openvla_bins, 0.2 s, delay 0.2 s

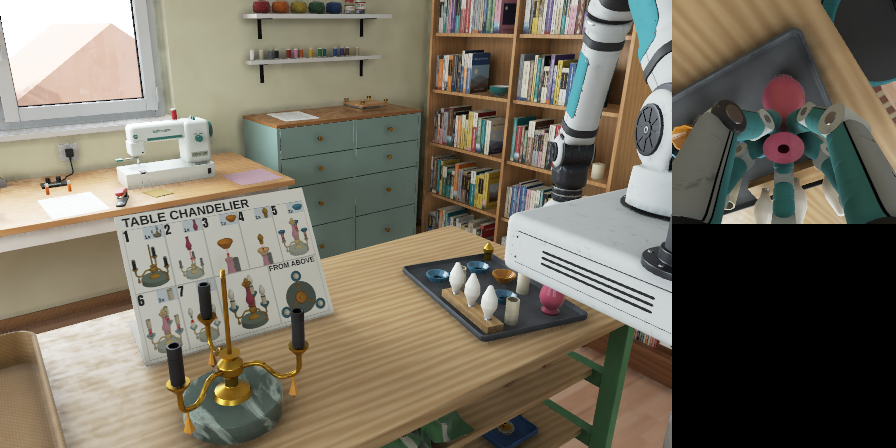R 488 88 1222, 1 94 34, -87 17 -46, 20, tips 0 -18 146, 16 -5 146, 11 14 146, -11 14 146, -17 -7 146. Base. Camera 628, -1 -94 -34

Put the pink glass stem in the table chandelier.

117 104 113 128 128 128 7 128 130 127 126 128 127 126 127 126 129 126 127 130 130 127 128 128 128
